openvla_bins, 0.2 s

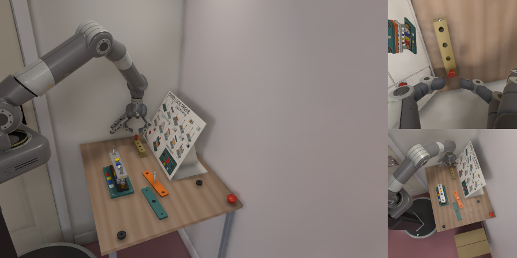R -322 14 1398, -13 88 45, -97 -2 -24, 28, tips 0 -26 158, 30 125 157, 0 25 160, -30 125 157. Base. Camera 1543, 9 -88 -46

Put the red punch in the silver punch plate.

127 137 132 128 128 128 47 128 128 128 128 128 128 128 128 128 128 128 128 128 128 128
